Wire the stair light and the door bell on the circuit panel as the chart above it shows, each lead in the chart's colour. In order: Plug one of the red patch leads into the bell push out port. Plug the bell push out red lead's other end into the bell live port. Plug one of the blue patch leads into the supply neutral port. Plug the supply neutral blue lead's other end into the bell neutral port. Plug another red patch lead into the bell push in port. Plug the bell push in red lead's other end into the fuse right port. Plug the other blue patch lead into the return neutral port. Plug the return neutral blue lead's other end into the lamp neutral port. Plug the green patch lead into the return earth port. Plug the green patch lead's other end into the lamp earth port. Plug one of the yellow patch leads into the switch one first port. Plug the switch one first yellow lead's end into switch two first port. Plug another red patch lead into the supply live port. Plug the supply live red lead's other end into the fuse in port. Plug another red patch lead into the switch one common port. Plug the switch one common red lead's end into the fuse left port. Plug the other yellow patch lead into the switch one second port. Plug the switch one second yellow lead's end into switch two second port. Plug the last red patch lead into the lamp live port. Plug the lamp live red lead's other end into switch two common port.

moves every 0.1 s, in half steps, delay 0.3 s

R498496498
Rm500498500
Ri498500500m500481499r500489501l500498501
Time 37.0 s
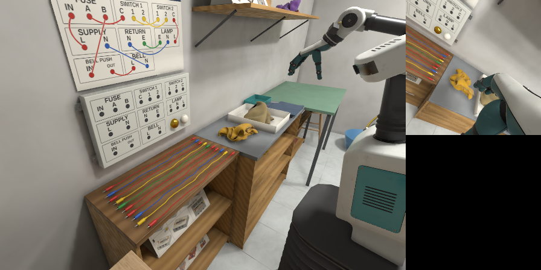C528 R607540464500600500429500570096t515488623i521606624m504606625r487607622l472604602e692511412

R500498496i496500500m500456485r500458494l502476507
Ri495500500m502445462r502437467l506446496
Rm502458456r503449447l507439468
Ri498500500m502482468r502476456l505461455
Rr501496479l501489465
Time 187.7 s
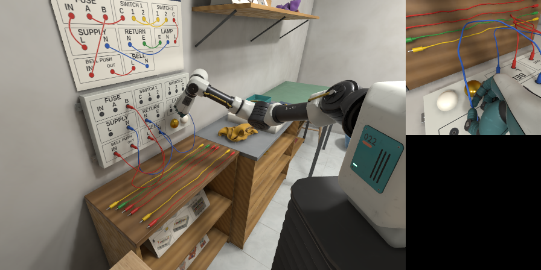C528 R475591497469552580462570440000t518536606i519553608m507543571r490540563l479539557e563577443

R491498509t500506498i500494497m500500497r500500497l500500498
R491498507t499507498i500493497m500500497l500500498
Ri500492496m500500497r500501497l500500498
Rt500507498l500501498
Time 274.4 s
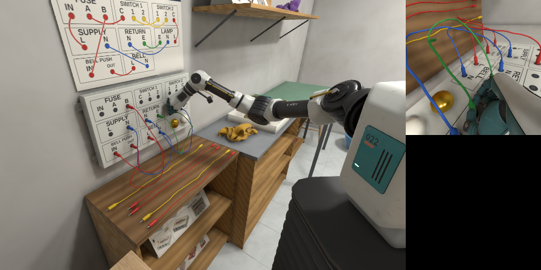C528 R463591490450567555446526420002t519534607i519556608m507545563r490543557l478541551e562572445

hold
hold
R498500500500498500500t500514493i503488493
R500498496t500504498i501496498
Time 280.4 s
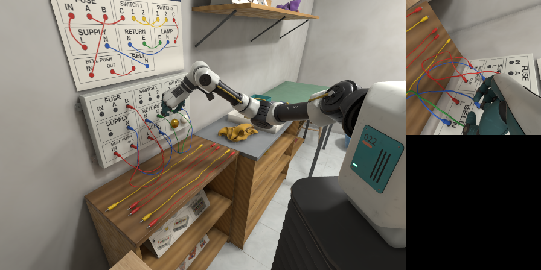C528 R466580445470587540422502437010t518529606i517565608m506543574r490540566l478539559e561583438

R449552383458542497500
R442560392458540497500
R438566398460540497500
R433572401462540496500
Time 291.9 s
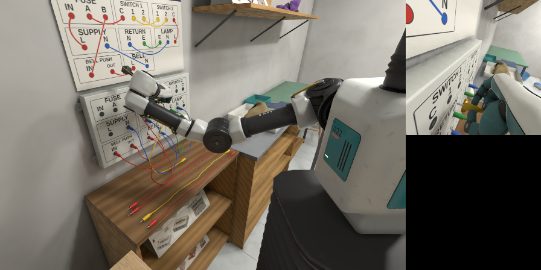C528 R452570462474584548559474577002t518534607i519556609m507544566r490542559l479540553e516577401

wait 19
R496496504500506500500
R491498509500512500500
R491496509
R493496505
R496494504
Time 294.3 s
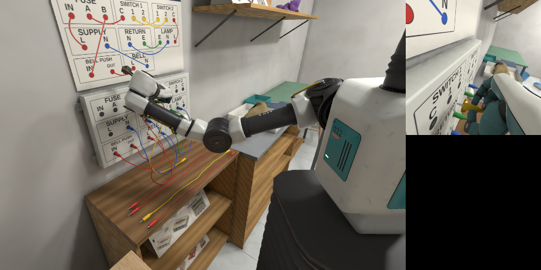C528 R452570462475584548560474576002t518534607i519556609m507544566r490542559l479540553e515576401

R498494504
R498496504
R496496502
R496496502
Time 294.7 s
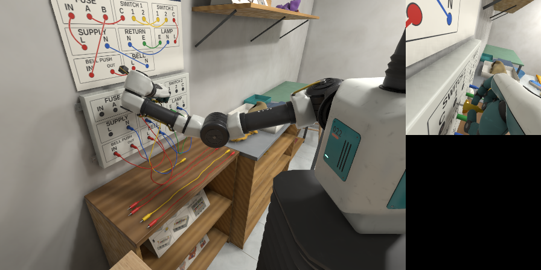C528 R450570464477584549563474574002t518534607i519556609m507544566r490542559l479540553e514572401

hold
R500496500
R500496500t501504498
Ri501495497
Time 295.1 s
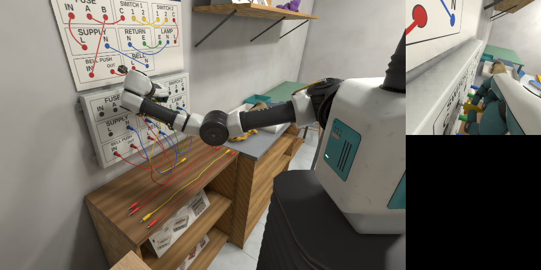C528 R449570465477584549563474574002t517534607i519556609m507544566r490542559l479540553e513571401

Rt501505498m500500498r500500499l500501499
Rt501506497i501494496m500501498r500500498
Rm500501498l500501498
Rt501507497i501493497m500501498r499501498
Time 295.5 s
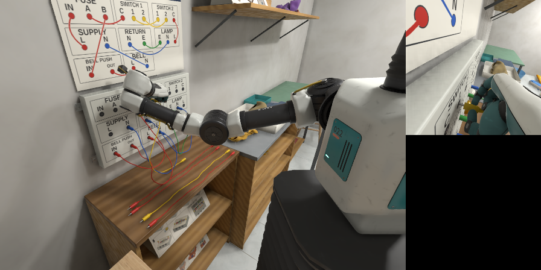C528 R448570465477584549563474574001t517534607i519556608m507544566r490542559l479540553e513570402

hold
Rt501508496i501492496
R500496500t502514493i503487492m500499501
R498496502t503519489i504483488
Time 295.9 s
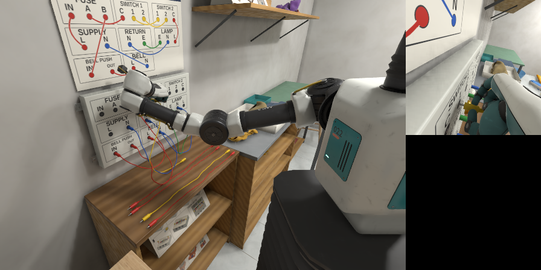C528 R448570465477584549563474574002t517534606i519556608m507545563r490543557l478541551e513570402

R496496502
R496496504m500501499
R493496505
R495496505i504482488
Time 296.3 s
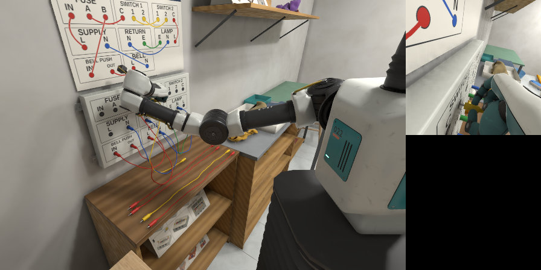C528 R448570465477584549563474574000t517535606i519555608m507544564r489543556l478541551e513570402

R493496505
R493496507
R491496507
R491498509
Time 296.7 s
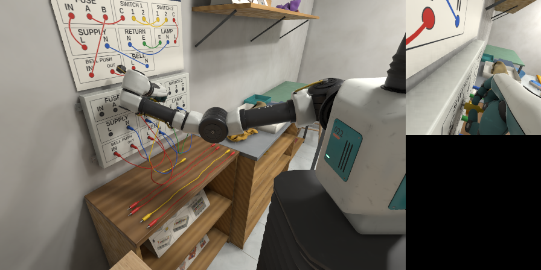C528 R447570466477584549563474573001t516535606i519556608m507545563r489543556l478541551e512568402

hold
hold
hold
hold
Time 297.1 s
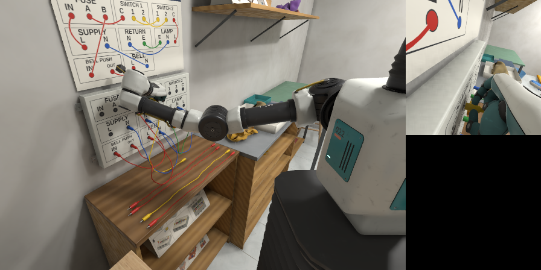C528 R446570467477584549563474574001t515535606i519556608m507545563r489543556l478541551e512566402

R502496498t503511495i502489494
R504496496t500501500i500499500
R504498496t500498500i500502500
R505496495t499496500i499504500
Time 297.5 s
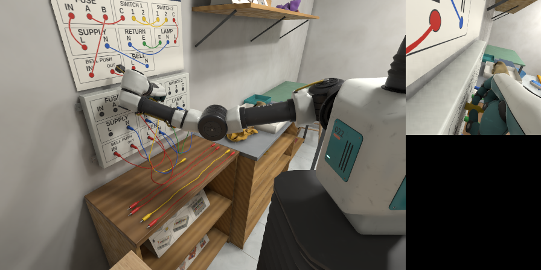C528 R446570467477584549563474574001t516535606i519556608m507545563r489543556l478541551e512566402

R512486487t500493500i499509499m500499502r500499502l500499502
R519472478t501493500i499509499m500498506r500498503
R530454465500494496500t502498500i500505500m500498507r501497504l500498505
R541446457501486490500t502502500m500499507r500499506l501499503
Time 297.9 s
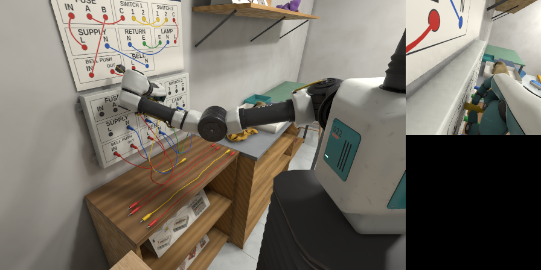C528 R446569466477584549563474574008t515530606i518560608m507545563r490543557l478541552e512567402

R551458458503472478500i500499500m500500506
R559482463504462468500r500500504l501500502
R560504471502458464500l500500502
R557516477502456462500r500500502
